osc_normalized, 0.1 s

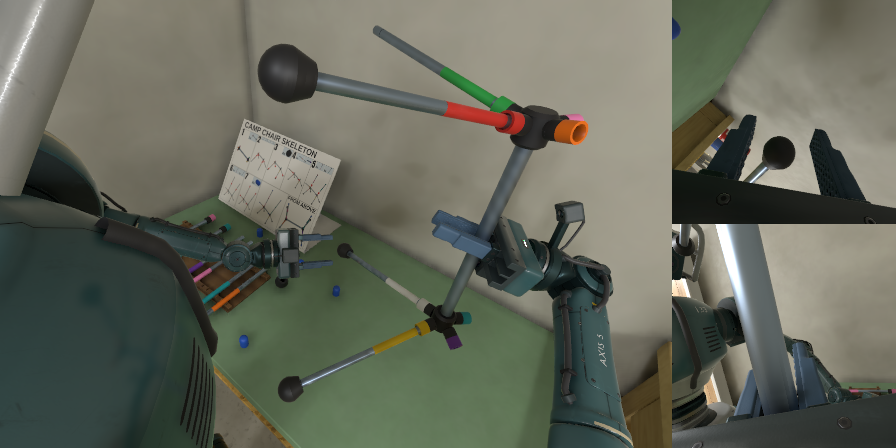R 473 -50 422, -57 78 26, 81 59 -1, 18. L 517 215 155, 88 -46 -8, 31 45 84, 51. Base. Camera 121 -186 677, 57 55 -61, 74 -67 8

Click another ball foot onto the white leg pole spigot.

[0.000, 0.000, 0.000, 0.000, 0.000, 0.000, 1.00, -0.090, 0.040, 0.002, 0.143, -0.087, -0.102, -0.02, 0.000, 0.000, 0.000]
